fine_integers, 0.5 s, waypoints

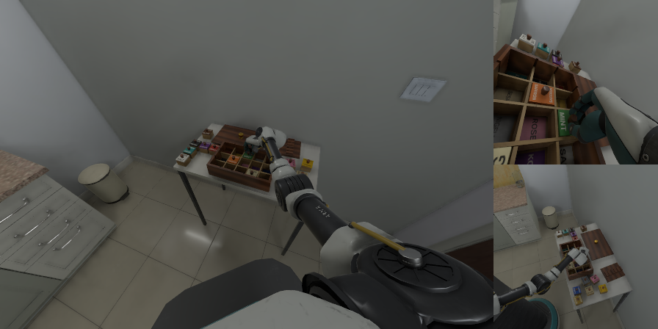R 687 -275 71, 18 13 -97, 91 37 22, 12, tips 14 33 124, 24 62 126, 6 60 125, -10 43 56, -22 41 51. Base. Camera 68 -31 699, 63 -23 -74, -35 -94 0
68706,-27477,7149,16959,25298,3208,1243,1442,3332,12403,2387,6187,12612,599,5963,12502,-987,4300,5606,-2172,4138,5078,0,0,0

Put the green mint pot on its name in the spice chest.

68615,-27534,7742,16960,25295,3216,2385,1538,2593,12387,2376,6540,12515,602,6548,12525,-987,4000,6006,-2172,4038,5378,-6,8,0
